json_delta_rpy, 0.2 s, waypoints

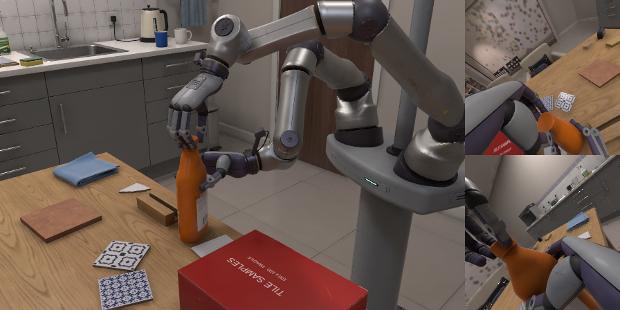R 678 96 142, 84 49 -21, 50 -86 0, 59, tips 17 7 137, 25 82 138, 5 83 138, -15 86 134. L 677 107 249, 0 0 -100, -90 -43 0, 29, tips 16 -24 136, 24 -72 138, 5 -68 137, -13 -66 134. Camera 906 998 589, -32 -87 -38, -94 35 -1

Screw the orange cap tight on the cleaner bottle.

{"right": {"position": {"x": -0.4, "y": -0.2, "z": -0.4}, "grip": 0.42, "thumb": {"thumb_x": 1.3, "thumb_y": 41.2, "thumb_z": -7.8}, "index": {"index_x": 1.0, "index_y": -17.1, "index_z": -3.0}, "middle": {"middle_x": 0.0, "middle_y": -11.0, "middle_z": -2.4}, "ring": {"ring_x": -2.0, "ring_y": -5.0, "ring_z": -1.0}}, "left": {"position": {"x": 0.0, "y": 0.0, "z": -1.0}, "rotation": {"roll": 0.0, "pitch": 0.0, "yaw": -14.0}, "grip": 0.14, "thumb": {"thumb_x": 4.3, "thumb_y": -35.6, "thumb_z": -12.0}, "index": {"index_x": -2.0, "index_y": 21.9, "index_z": -8.0}, "middle": {"middle_x": 0.0, "middle_y": 10.8, "middle_z": -5.0}, "ring": {"ring_x": -0.4, "ring_y": 0.5, "ring_z": 0.0}}}
